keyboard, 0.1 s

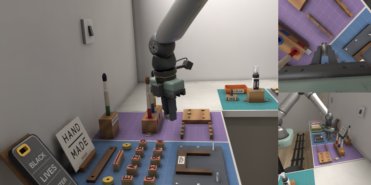R 77 296 840, 7 100 6, 57 1 -82, 16. Base. Camera 374, -2 25 97, 100 7 0

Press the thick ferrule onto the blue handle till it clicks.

> a2 r10 w3 i1 q7 l1 x15
